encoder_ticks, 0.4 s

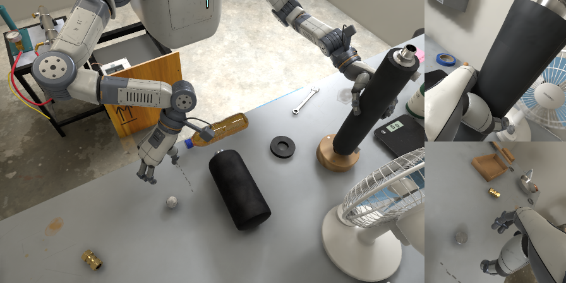R joints 71 50 -94 113 -132 107 -40, 401 -251 138, 0 0 -100, 25 -97 0, 61, tips 15 9 125, 24 84 125, 6 85 126, -10 40 66, -21 39 60. L joints 6 39 -4 105 15 -33 96, 567 274 251, 73 -56 -40, -64 -76 -11, 52, tips 14 -12 125, 20 -80 126, 4 -77 126, -13 -80 123, -28 -89 109. Torso joints 658. Camera 784 -311 815, -49 27 -83, 48 88 0
2856,2612,975,3332,546,3263,1594,61,15,9,125,24,84,125,6,85,126,-10,40,66,-21,39,60,2121,2490,1998,3247,2219,1669,3141,52,14,-12,125,20,-80,126,4,-77,126,-13,-80,123,-28,-89,109,658

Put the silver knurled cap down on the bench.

2856,2613,974,3334,545,3263,1594,60,15,8,125,23,85,126,6,85,126,-10,40,66,-21,39,60,2113,2482,1997,3238,2211,1682,3138,37,16,-36,122,21,-78,126,4,-57,119,-13,-77,122,-28,-89,110,658
